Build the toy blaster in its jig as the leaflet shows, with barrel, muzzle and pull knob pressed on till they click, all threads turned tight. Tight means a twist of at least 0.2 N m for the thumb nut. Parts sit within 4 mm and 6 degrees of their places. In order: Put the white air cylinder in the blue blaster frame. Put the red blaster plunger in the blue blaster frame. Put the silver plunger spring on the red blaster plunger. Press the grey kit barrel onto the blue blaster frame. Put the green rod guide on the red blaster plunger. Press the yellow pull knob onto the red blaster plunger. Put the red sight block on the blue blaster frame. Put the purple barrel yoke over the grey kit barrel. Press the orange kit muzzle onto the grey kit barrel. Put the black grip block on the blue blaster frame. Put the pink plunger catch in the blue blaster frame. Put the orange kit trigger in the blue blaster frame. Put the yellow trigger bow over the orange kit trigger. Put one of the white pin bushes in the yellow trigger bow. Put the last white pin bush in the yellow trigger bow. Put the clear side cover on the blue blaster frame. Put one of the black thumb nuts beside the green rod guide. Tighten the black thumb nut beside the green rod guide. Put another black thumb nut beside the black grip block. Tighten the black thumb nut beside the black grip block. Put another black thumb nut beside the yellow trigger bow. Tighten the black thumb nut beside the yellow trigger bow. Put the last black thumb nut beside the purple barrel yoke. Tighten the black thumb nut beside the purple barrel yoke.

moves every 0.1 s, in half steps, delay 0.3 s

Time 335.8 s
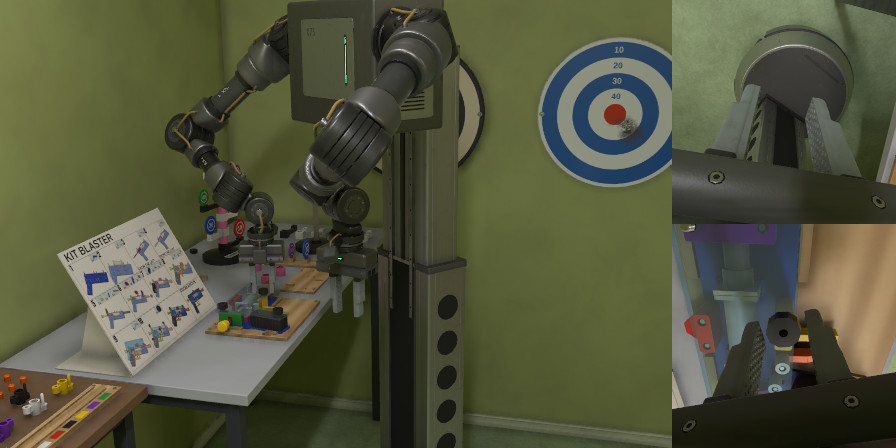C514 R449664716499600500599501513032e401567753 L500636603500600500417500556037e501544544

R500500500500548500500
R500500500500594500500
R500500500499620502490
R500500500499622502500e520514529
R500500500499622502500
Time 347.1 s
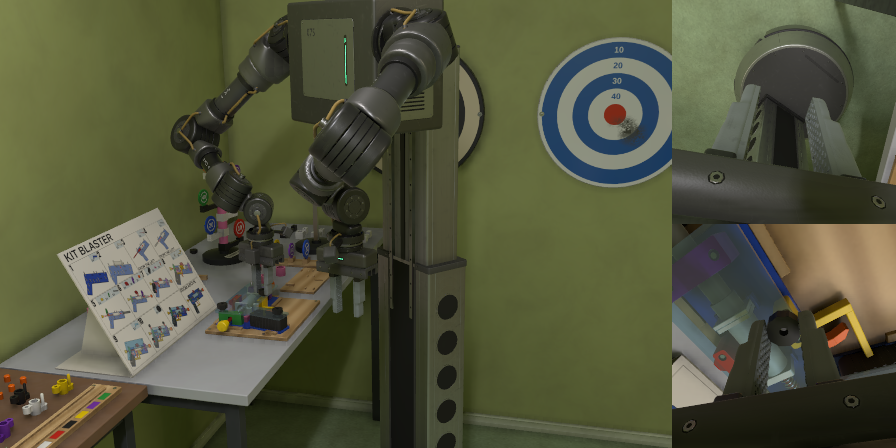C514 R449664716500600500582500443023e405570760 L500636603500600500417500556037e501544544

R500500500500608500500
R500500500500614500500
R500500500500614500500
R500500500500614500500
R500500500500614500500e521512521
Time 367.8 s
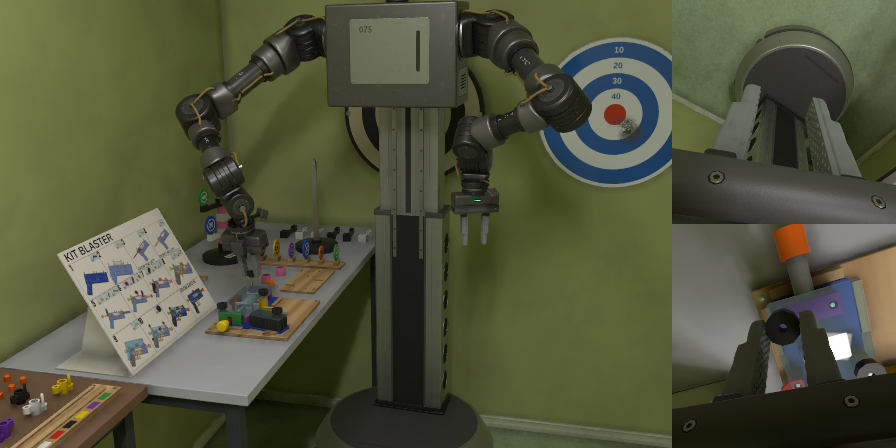C514 R440659736509597524593500463024e408558762 L582636717500600500400500492037e620544672

R499508498
R498516499
R500518500
R500516500
R500512500
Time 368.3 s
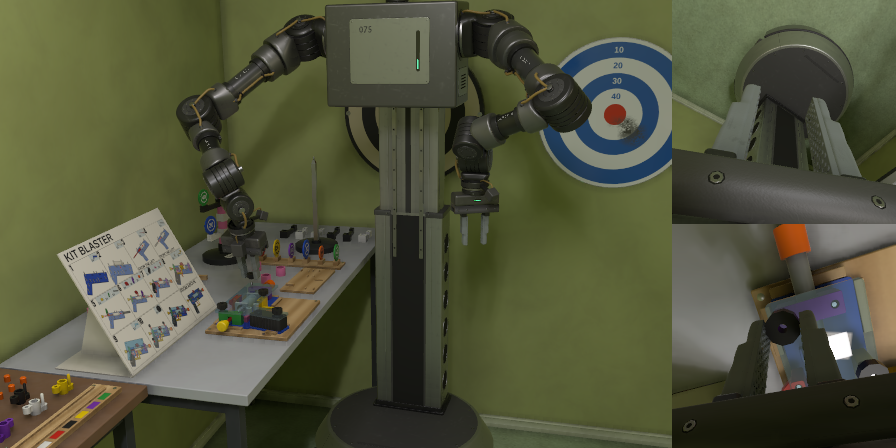C514 R439661736509597524593500463024e408559762 L582636717500600500400500492037e620544672

R500510500500502500500
R500506500500530500500
R500502500500564500500
R499502502500586500500
R499502502499590502500
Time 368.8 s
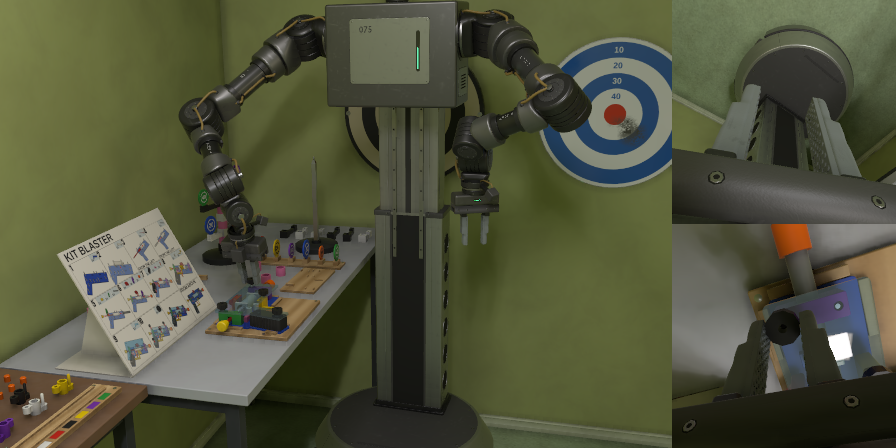C514 R439664736511597523590500457024e409560763 L582636717500600500400500492037e620544672

R499502502499590502500
R500502500500590500500
R502502501500588500500
R502502501500590500500
R502502501500590500500
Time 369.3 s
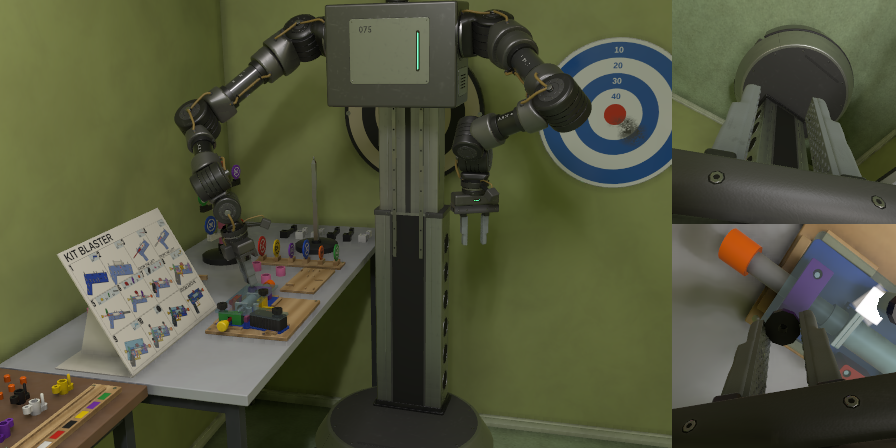C514 R439664736523597511542500409024e405562774 L582636717500600500400500492037e620544672

R502502501500590500500
R502504501500588500500
R502504501500590500500
R502504501500592500500e502510547
R502504501500590500500
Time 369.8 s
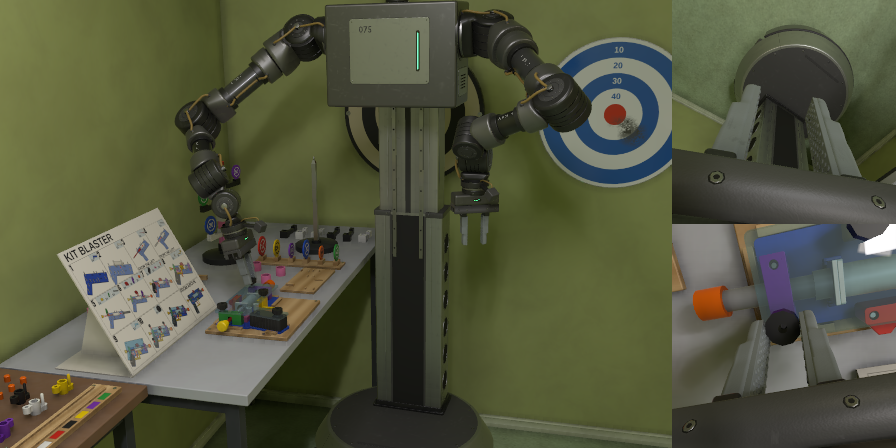C514 R439664736524597492466500406024e402565790 L582636717500600500400500492037e620544672

R502504501500590500500
R502504501500590500500
R502504501500588500500
R502504501500588500500
R502504501500588500500
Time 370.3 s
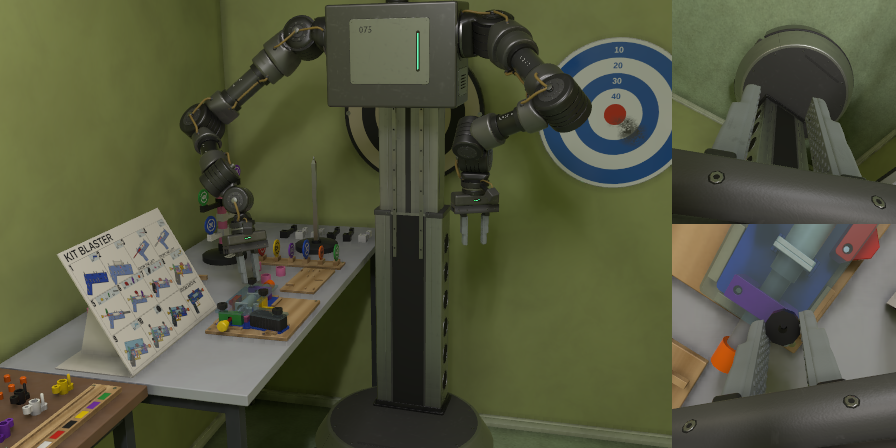C514 R439664737509597476406500465024e404569803 L582636717500600500400500491037e620544672

R502504501500586500500
R502504501500560500500
hold
hold
hold
